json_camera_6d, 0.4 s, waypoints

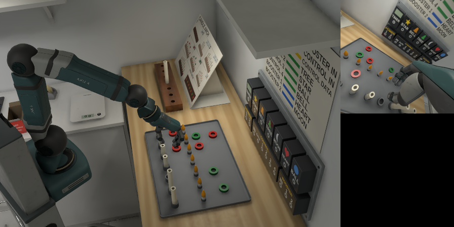R -6 100 1379, -5 76 65, 100 8 -2, 27, tips 15 26 124, 24 68 125, 6 68 125. Base. Camera 1131, -7 -77 -64
{"arm": {"position": [-0.006, 0.100, 1.379], "rotation": [0.070, -0.646, 0.760, 0.997, 0.080, -0.023], "gripper": 0.027, "thumb": [0.015, 0.026, 0.124], "index": [0.024, 0.068, 0.125], "middle": [0.006, 0.068, 0.125]}, "base": [0.000, 0.000, 0.000]}

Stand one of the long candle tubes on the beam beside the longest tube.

{"arm": {"position": [-0.001, 0.180, 1.322], "rotation": [0.270, -0.630, 0.728, 0.961, 0.222, -0.165], "gripper": 0.027, "thumb": [0.015, 0.027, 0.124], "index": [0.024, 0.067, 0.125], "middle": [0.006, 0.068, 0.125]}, "base": [0.000, 0.000, 0.000]}
